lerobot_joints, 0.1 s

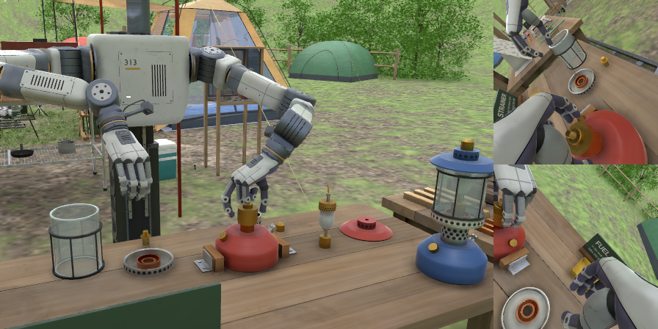R joints 92 47 -102 116 -127 60 -116, 544 -132 192, 0 0 -100, 96 29 0, 32, tips 15 23 125, 21 70 126, 4 71 125, -12 71 122, -28 73 109. L joints 67 33 -71 72 104 -73 -67, 588 121 131, 0 0 -100, 13 99 0, 64, tips 14 -6 124, 24 -85 125, 6 -86 125, -10 -40 66, -22 -39 59. Torso joints 699. Base. Camera 1548 -340 524, -87 42 -26, 43 90 2
{"right_j1.pos": 92.3, "right_j2.pos": 47.4, "right_j3.pos": -102.2, "right_j4.pos": 116.1, "right_j5.pos": -126.7, "right_j6.pos": 59.6, "right_j7.pos": -116.0, "right_grip.pos": 34, "right_thumb_x.pos": 15.0, "right_thumb_y.pos": 22.9, "right_thumb_z.pos": 124.7, "right_index_x.pos": 20.7, "right_index_y.pos": 70.1, "right_index_z.pos": 125.7, "right_middle_x.pos": 4.2, "right_middle_y.pos": 70.7, "right_middle_z.pos": 125.1, "right_ring_x.pos": -12.5, "right_ring_y.pos": 70.8, "right_ring_z.pos": 121.5, "right_little_x.pos": -27.6, "right_little_y.pos": 73.3, "right_little_z.pos": 109.0, "left_j1.pos": 67.4, "left_j2.pos": 33.1, "left_j3.pos": -70.7, "left_j4.pos": 72.1, "left_j5.pos": 103.5, "left_j6.pos": -73.4, "left_j7.pos": -66.5, "left_grip.pos": 67, "left_thumb_x.pos": 13.7, "left_thumb_y.pos": -6.3, "left_thumb_z.pos": 124.3, "left_index_x.pos": 24.0, "left_index_y.pos": -85.4, "left_index_z.pos": 125.5, "left_middle_x.pos": 6.2, "left_middle_y.pos": -85.8, "left_middle_z.pos": 125.4, "left_ring_x.pos": -9.8, "left_ring_y.pos": -40.2, "left_ring_z.pos": 66.1, "left_little_x.pos": -21.7, "left_little_y.pos": -39.2, "left_little_z.pos": 59.4, "t1.pos": 698.8, "forward.pos": 0.0, "left.pos": 0.0, "turn_left.pos": 0.0}

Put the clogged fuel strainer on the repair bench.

{"right_j1.pos": 92.3, "right_j2.pos": 47.4, "right_j3.pos": -102.2, "right_j4.pos": 116.1, "right_j5.pos": -126.7, "right_j6.pos": 59.6, "right_j7.pos": -116.0, "right_grip.pos": 33, "right_thumb_x.pos": 14.9, "right_thumb_y.pos": 23.4, "right_thumb_z.pos": 124.8, "right_index_x.pos": 20.7, "right_index_y.pos": 69.7, "right_index_z.pos": 125.3, "right_middle_x.pos": 4.2, "right_middle_y.pos": 70.8, "right_middle_z.pos": 125.0, "right_ring_x.pos": -12.5, "right_ring_y.pos": 70.7, "right_ring_z.pos": 121.6, "right_little_x.pos": -27.3, "right_little_y.pos": 73.2, "right_little_z.pos": 109.0, "left_j1.pos": 67.4, "left_j2.pos": 33.1, "left_j3.pos": -70.7, "left_j4.pos": 72.1, "left_j5.pos": 103.5, "left_j6.pos": -73.4, "left_j7.pos": -66.4, "left_grip.pos": 66, "left_thumb_x.pos": 14.4, "left_thumb_y.pos": -7.4, "left_thumb_z.pos": 124.6, "left_index_x.pos": 24.0, "left_index_y.pos": -86.2, "left_index_z.pos": 124.7, "left_middle_x.pos": 6.1, "left_middle_y.pos": -85.7, "left_middle_z.pos": 125.5, "left_ring_x.pos": -9.9, "left_ring_y.pos": -40.0, "left_ring_z.pos": 65.9, "left_little_x.pos": -21.5, "left_little_y.pos": -39.2, "left_little_z.pos": 59.4, "t1.pos": 698.8, "forward.pos": 0.0, "left.pos": 0.0, "turn_left.pos": 0.0}
